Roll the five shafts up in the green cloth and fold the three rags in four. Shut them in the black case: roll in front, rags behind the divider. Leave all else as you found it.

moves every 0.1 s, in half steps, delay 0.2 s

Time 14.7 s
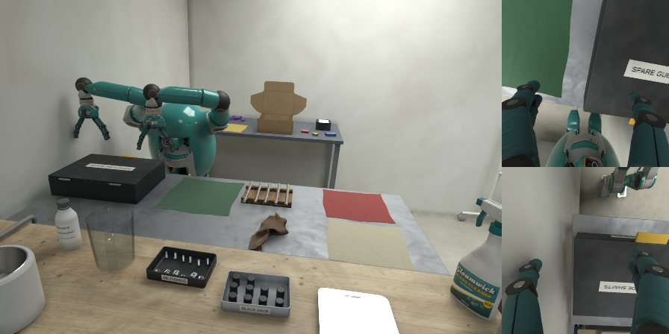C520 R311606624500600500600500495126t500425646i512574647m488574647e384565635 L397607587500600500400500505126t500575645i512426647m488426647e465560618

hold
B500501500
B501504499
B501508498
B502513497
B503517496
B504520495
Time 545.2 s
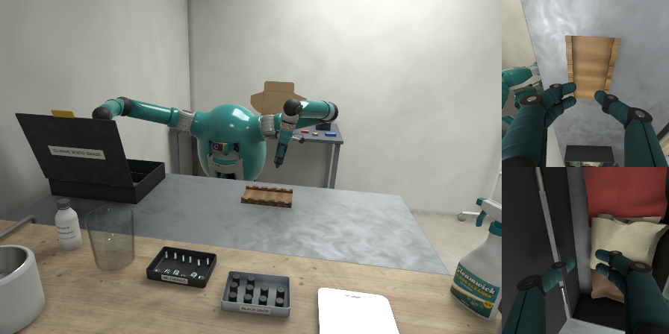C520 R346625564496597477517524596030t500476646i512523647m488523646e342575652 L529613567483598503483500402026t500522645i512479647m488479646e589568620

R504450525509500498500
R504458522507500499500
R503476513
hold
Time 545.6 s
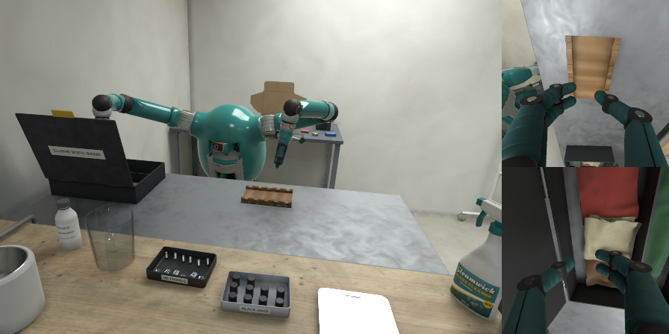C520 R347614569497598481517519597030t500476646i512523647m488523646e342572653 L529613567483598503483500402026t500522645i512479647m488479646e589568620

hold
hold
hold
R491518502504500499500e502498499
R482536506509500498500
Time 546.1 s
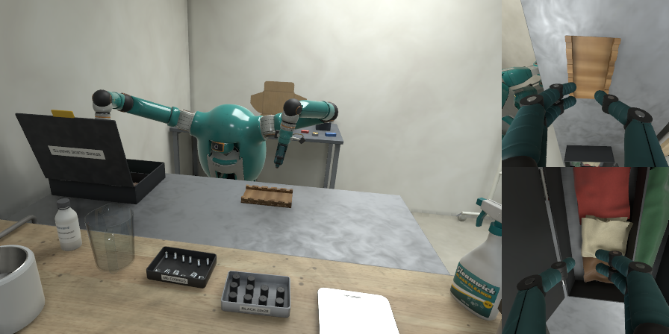C520 R347612570497598482517518597030t500476646i512523647m488523646e343571653 L529613567483598503483500402026t500522645i512479647m488479646e589568620

R478548507510498497500
R476554508512500499500
R476556508512500499500
R478554507512500499500
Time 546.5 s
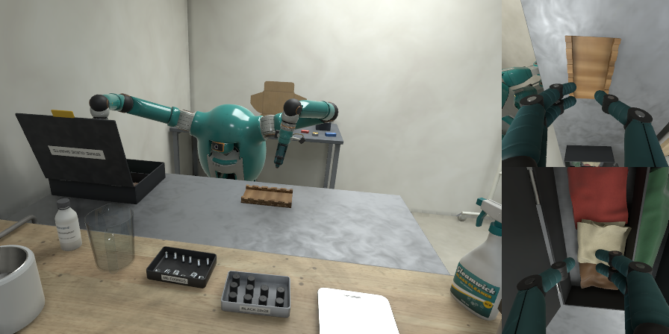C520 R344620572498599489517512598030t500476646i512523647m488523646e342573652 L529613567483598503483500402026t500522645i512479647m488479646e589568620

R484550505509500498500
R488544504507500499500
R492538503504500499500
R494534502504500499500
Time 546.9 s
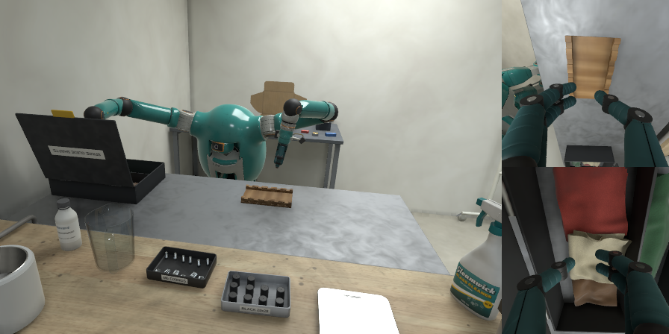C520 R339632574500600496517504598030t500476646i512523647m488523646e342577650 L529613567483598503483500402026t500522645i512479647m488479646e589568620

R496530501
R498528501503500500500
R498524501
R500520500
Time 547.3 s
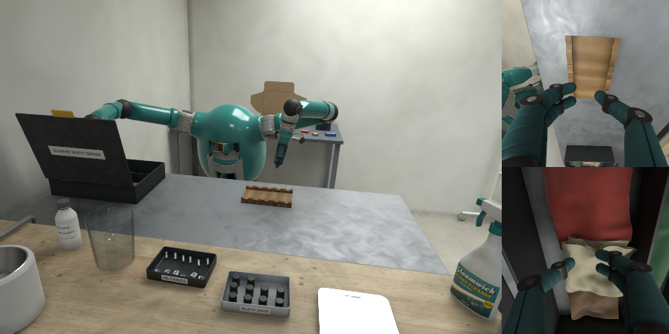C520 R338639574500600499517501599030t500476646i512523647m488523646e342579649 L529613567483598503483500402026t500522645i512479647m488479646e589568620

R500516500
R500514500
R500512500
R500508500
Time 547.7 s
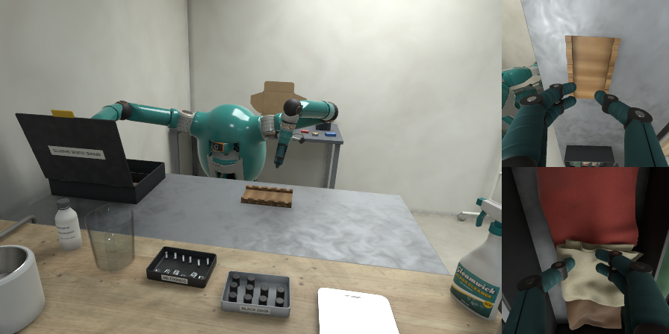C520 R338643574500600500517500599030t500476646i512523647m488523646e342580649 L529613567483598503483500402026t500522645i512479647m488479646e589568620

R500504500
R500502500
hold
hold
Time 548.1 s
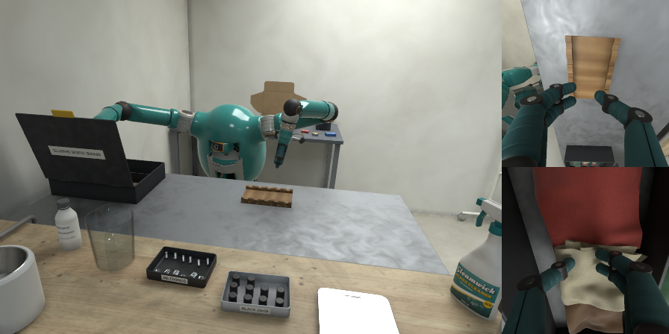C520 R338644574500600500517500599030t500476646i512523647m488523646e342581649 L529613567483598503483500402026t500522645i512479647m488479646e589568620

hold
R500490500t500497500i500503500m500503500
R500478500
R500468500i500503500
R500464500e504484499
R500460500e506482501
